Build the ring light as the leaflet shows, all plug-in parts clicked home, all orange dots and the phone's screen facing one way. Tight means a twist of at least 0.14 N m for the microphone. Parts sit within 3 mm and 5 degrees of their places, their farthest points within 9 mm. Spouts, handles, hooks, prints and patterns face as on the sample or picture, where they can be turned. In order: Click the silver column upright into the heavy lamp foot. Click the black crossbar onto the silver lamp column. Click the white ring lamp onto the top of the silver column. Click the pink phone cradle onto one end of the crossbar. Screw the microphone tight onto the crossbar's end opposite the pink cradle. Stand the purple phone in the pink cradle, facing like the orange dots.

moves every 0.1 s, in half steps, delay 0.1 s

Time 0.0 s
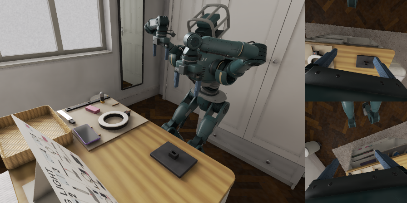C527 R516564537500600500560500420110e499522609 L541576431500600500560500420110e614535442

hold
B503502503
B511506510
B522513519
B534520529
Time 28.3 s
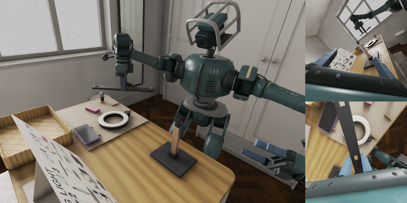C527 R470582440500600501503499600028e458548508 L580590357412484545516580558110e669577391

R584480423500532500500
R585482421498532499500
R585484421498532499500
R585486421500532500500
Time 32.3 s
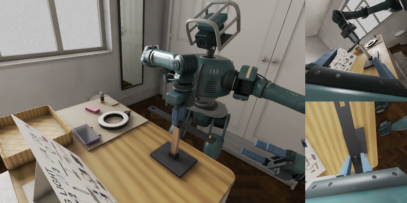C527 R527589383500600500571500571028e501544452 L580590357412484545516580558110e669577391

R500532500
R500534500
R500544500
R500550500
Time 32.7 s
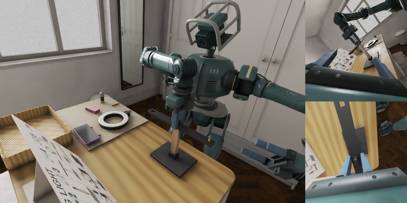C527 R526592383500600499571501571028e500546452 L581590357412484545516580558110e669577391

R500554500
R500548500
R500540500
R500524500
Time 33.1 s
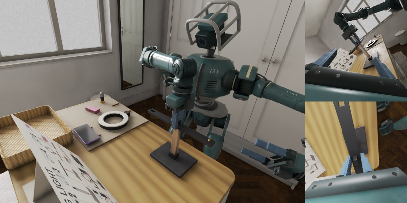C527 R526592383500600498571501571028e500546453 L581590357412484545516580558110e669577391

R500508500
R502502501
R502496501
hold
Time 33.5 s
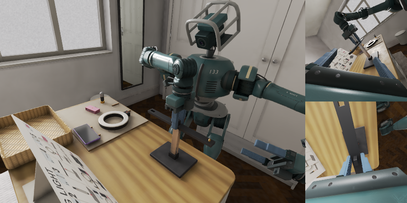C527 R526592383500600499571501571027e500546453 L580591357412484545516580558110e669577391

hold
hold
R502500501503500500521
hold
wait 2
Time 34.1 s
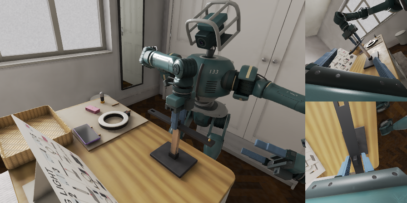C527 R527592383500600499571501570038e500545453 L580590357412484545516580558110e669577391

hold
hold
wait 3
R500494500
R500484500
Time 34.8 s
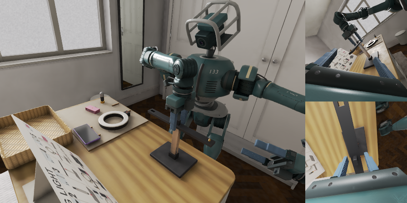C527 R527592383500600500571500571048e500546452 L580590357412484545516580558110e669577391

R500468500
R497458500
R489450504
R479450511500502500500
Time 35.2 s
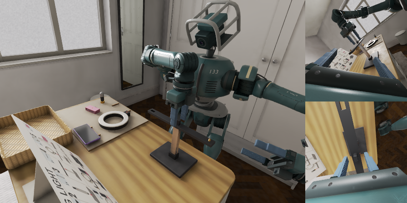C527 R527586383500600500571500571048e502543453 L580590357412484545516580558110e669577391

R458456526500504500500
R437470540500504500500
R420486549500504500500
R410500555500506500500
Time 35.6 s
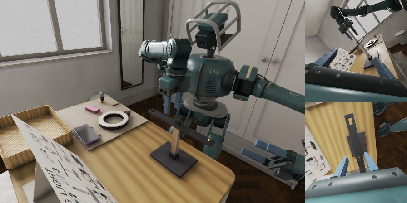C527 R518577388500600500572500569048e497539458 L580590357412484545516580558110e669577391

R406510557500506500500
R406516557500506500500e428502565
R409522557502506501500
R410526555502508501500
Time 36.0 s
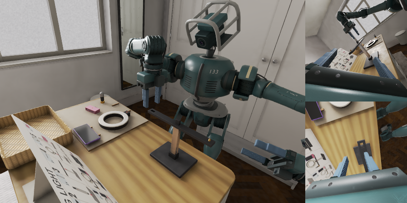C527 R502578398500600499575500567048e480539471 L580590357412484545516580558110e669577391

R410532555500506500500
R409534554500506500500
R410536555500506500500
R412540553502506501500
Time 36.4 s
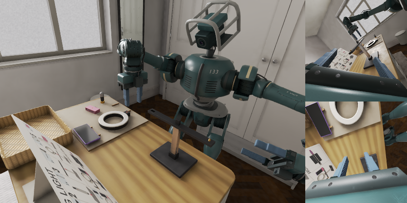C527 R481585411500600499578500563048e468543484 L580591357412484545516580558110e669577391

R414544553502506501500
R416548551500506500500
R417550550500506500500
R418556548500506500500
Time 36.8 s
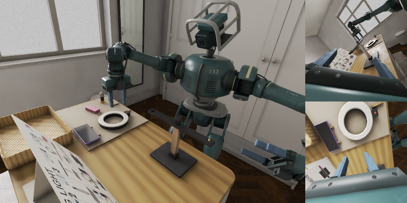C527 R465593421500600500580500560048e460549497 L580591357412484545516580558110e669577391

R423562545500506500500
R431570541502508501500e485530539
R445572533e490524530
R458568526500504500500
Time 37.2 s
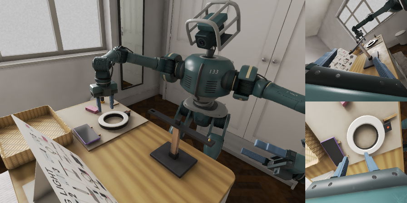C527 R447607432500600500583500555048e456556506 L580590357412484545516580558110e669577391

R475552516
R488534506
R497516500
hold
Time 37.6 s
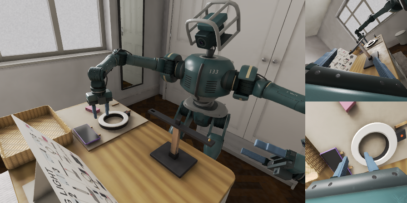C527 R441618436500600500584500554048e454560510 L580590357412484545516580558110e669577391

hold
hold
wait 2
R500508500
R499520502500502500500
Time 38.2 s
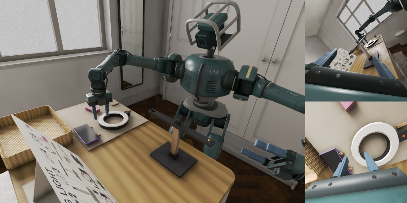C527 R441619436500600500584500554048e454560510 L580591357412484545516580558110e669577391

R499534502
R497540500
R500540500
R500534500
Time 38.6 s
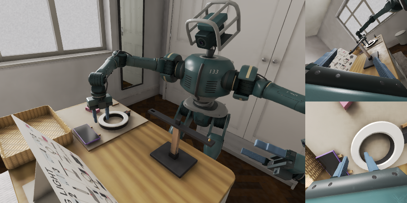C527 R441625436500600500585500553048e454563509 L580590357412484545516580558110e669577391

R500524500
R500514500
hold
R500502500
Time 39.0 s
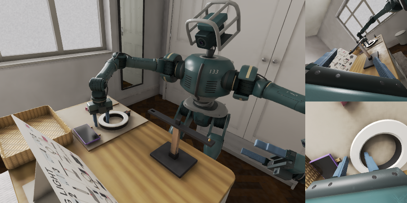C527 R441630436500600500585500553048e454565509 L580590357412484545516580558110e669577391

R500500500500500500465
hold
hold
hold
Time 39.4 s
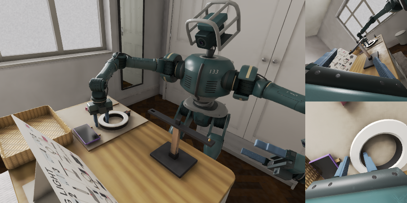C527 R441630436500600500585500553043e454565509 L580590357412484545516580558110e669577391

hold
hold
hold
R500494500
R500484500
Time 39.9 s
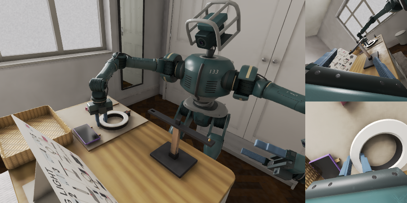C527 R441630436500600500585500553026e454565509 L580591357412484545516580558110e669577391

R500468500
R500456500
R500456500
R500466500
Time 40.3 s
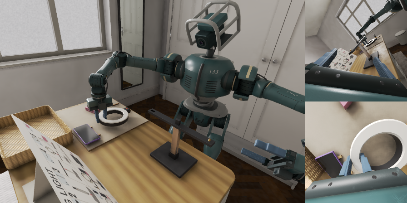C527 R441625436500600500585500553026e454563510 L580590357412484545516580558110e669577391

R500480500
hold
hold
hold
R500492500502492501500
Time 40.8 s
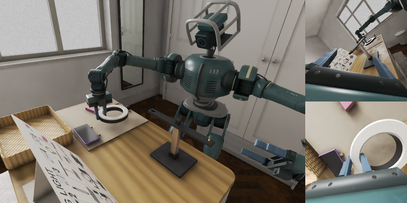C527 R440620436500600500585500553026e454561510 L580591357412484545516580558110e669577391

R500480500501480506500
R504466498502462511500
R505456496502450514500
R509450494503440515500e506472502
